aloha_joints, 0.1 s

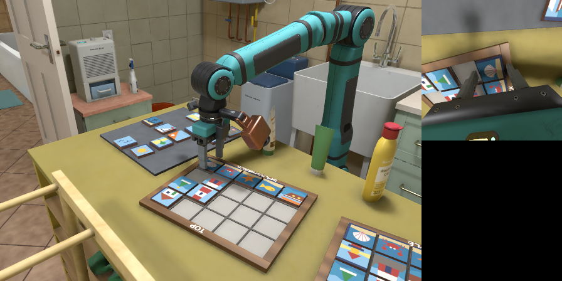R joints 7 0 104 0 76 -108, 646 -74 34, 0 0 -100, -98 -18 0, 63. Camera 1180 494 507, -60 -64 -47, -73 68 1
[0.127, -0.003, 1.811, 0.003, 1.331, -1.881, 0.58]

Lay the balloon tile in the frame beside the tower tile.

[0.145, -0.021, 1.792, 0.003, 1.368, -1.797, 0.55]
